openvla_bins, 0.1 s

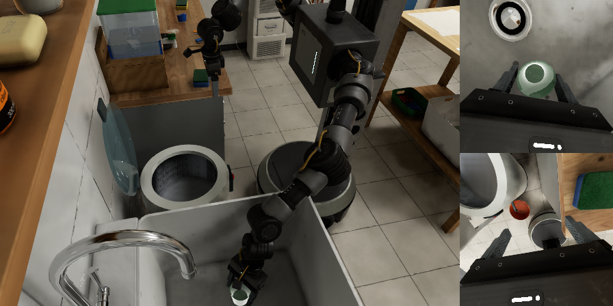R -65 -260 1201, 1 70 71, -20 -70 69, 110. L 30 430 968, -22 83 51, -72 -49 49, 72. Camera 1050, -1 -70 -71

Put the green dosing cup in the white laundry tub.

128 128 128 128 128 128 255 128 128 128 128 128 128 190
